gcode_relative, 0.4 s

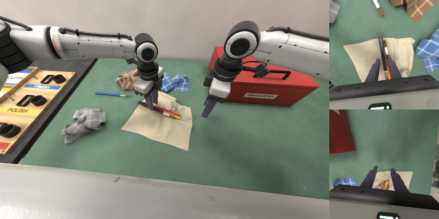R 431 -132 890, 0 1 -100, -96 27 1, 50. L 467 94 845, 0 0 -100, 93 -38 0, 30. Base. Head 6 54. Camera 142 7 1268, 58 6 -81, 10 -99 0

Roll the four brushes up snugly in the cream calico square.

T2 G91 G1 X-2.1 Y0.9 Z-17.1 A0.0 B0.1 C-0.5 S25.2
